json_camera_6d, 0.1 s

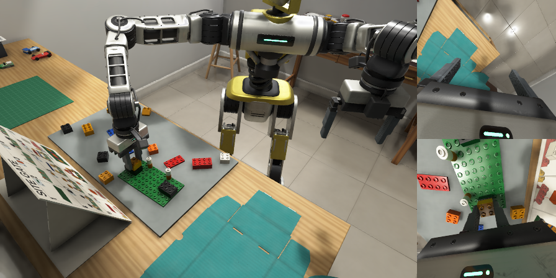R -231 71 823, -4 75 66, -57 52 -63, 30. L 321 -10 595, -3 75 66, 99 11 -7, 110. Base. Camera 661, 3 -75 -66
{"right": {"position": [-0.231, 0.071, 0.823], "rotation": [0.818, 0.401, -0.413, -0.574, 0.525, -0.629], "gripper": 0.030}, "left": {"position": [0.321, -0.010, 0.595], "rotation": [0.127, -0.650, 0.749, 0.991, 0.109, -0.073], "gripper": 0.110}, "base": [0.000, 0.000, 0.000]}

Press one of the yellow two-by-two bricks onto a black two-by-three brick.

{"right": {"position": [-0.231, 0.080, 0.831], "rotation": [0.818, 0.402, -0.412, -0.574, 0.524, -0.629], "gripper": 0.000}, "left": {"position": [0.321, -0.009, 0.595], "rotation": [0.127, -0.651, 0.748, 0.991, 0.109, -0.074], "gripper": 0.110}, "base": [0.000, 0.000, 0.000]}
